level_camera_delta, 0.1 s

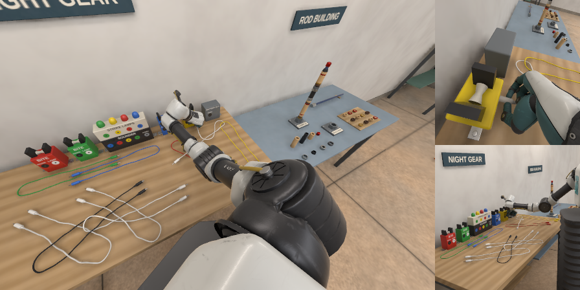R -124 592 670, -24 91 34, 93 12 35, 1, tips 16 35 106, 18 58 108, 6 45 62, -10 43 56, -22 42 51. Base. Head -51 49. Camera 627, 1 76 65, 100 -1 0

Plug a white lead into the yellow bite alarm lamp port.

R505494495500498501508t501493501i499507499m500500502r500500501l500499502 B500500500
